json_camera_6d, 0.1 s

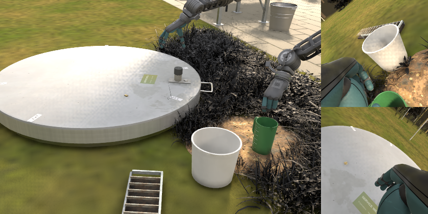R 64 -321 1647, -3 89 46, -99 4 -14, 96, tips 15 -12 123, 21 106 124, 4 106 125, -13 107 122. L 438 18 1289, -2 89 46, 61 -36 71, 16, tips 17 -25 106, 18 -69 107, 6 -43 74, -10 -40 66. Base. Camera 801, 3 -89 -46
{"right": {"position": [0.064, -0.321, 1.647], "rotation": [0.147, 0.460, -0.875, -0.989, 0.044, -0.143], "gripper": 0.096, "thumb": [0.015, -0.012, 0.123], "index": [0.021, 0.106, 0.124], "middle": [0.004, 0.106, 0.125], "ring": [-0.013, 0.107, 0.122]}, "left": {"position": [0.438, 0.018, 1.289], "rotation": [-0.795, -0.296, 0.530, 0.606, -0.358, 0.710], "gripper": 0.016, "thumb": [0.017, -0.025, 0.106], "index": [0.018, -0.069, 0.107], "middle": [0.006, -0.043, 0.074], "ring": [-0.010, -0.040, 0.066]}, "base": [0.000, 0.000, 0.000]}

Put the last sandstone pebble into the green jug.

{"right": {"position": [0.063, -0.322, 1.648], "rotation": [0.147, 0.461, -0.875, -0.989, 0.043, -0.143], "gripper": 0.096, "thumb": [0.015, -0.012, 0.123], "index": [0.021, 0.106, 0.124], "middle": [0.004, 0.106, 0.125], "ring": [-0.013, 0.107, 0.122]}, "left": {"position": [0.410, -0.004, 1.284], "rotation": [-0.880, -0.237, 0.412, 0.475, -0.401, 0.783], "gripper": 0.016, "thumb": [0.017, -0.025, 0.106], "index": [0.017, -0.069, 0.107], "middle": [0.006, -0.043, 0.074], "ring": [-0.010, -0.040, 0.066]}, "base": [0.000, 0.000, 0.000]}
